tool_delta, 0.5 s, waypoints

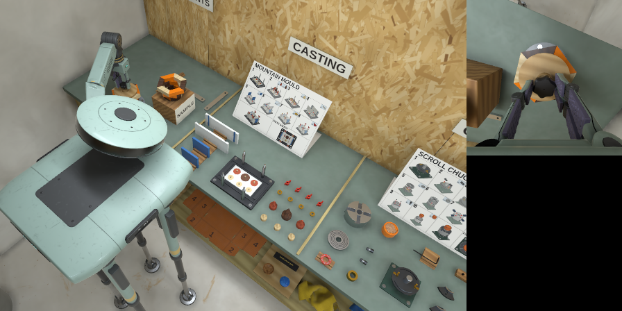R -474 1172 1270, 0 100 0, -95 0 32, 39. Base. Camera 1318, 4 81 59, 100 -5 0

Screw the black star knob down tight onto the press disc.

R500500500500500516491 B500500500
